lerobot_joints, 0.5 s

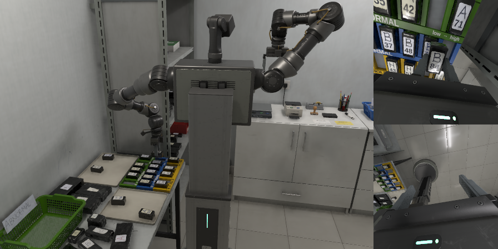R joints -16 137 55 132 -73 50 170, 339 -306 1389, 0 0 -100, 0 -100 0, 110. L joints 40 58 -79 109 -65 -34 39, 330 372 846, 0 0 -100, 100 -4 0, 37. Torso joints 905. Base. Camera -1336 -99 1729, 91 15 -37, 16 -99 -1
{"right_j1.pos": -16.5, "right_j2.pos": 136.6, "right_j3.pos": 55.1, "right_j4.pos": 132.0, "right_j5.pos": -73.2, "right_j6.pos": 50.3, "right_j7.pos": 169.8, "right_grip.pos": 100, "left_j1.pos": 39.9, "left_j2.pos": 57.6, "left_j3.pos": -79.3, "left_j4.pos": 109.1, "left_j5.pos": -65.0, "left_j6.pos": -33.9, "left_j7.pos": 39.2, "left_grip.pos": 34, "t1.pos": 905.0, "forward.pos": 0.0, "left.pos": 0.0, "turn_left.pos": 0.0}

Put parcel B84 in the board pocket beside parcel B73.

{"right_j1.pos": -16.5, "right_j2.pos": 136.5, "right_j3.pos": 55.1, "right_j4.pos": 132.0, "right_j5.pos": -73.2, "right_j6.pos": 50.4, "right_j7.pos": 169.8, "right_grip.pos": 100, "left_j1.pos": 41.7, "left_j2.pos": 53.9, "left_j3.pos": -78.5, "left_j4.pos": 101.2, "left_j5.pos": -64.9, "left_j6.pos": -31.6, "left_j7.pos": 35.1, "left_grip.pos": 31, "t1.pos": 905.0, "forward.pos": 0.0, "left.pos": 0.0, "turn_left.pos": 0.0}
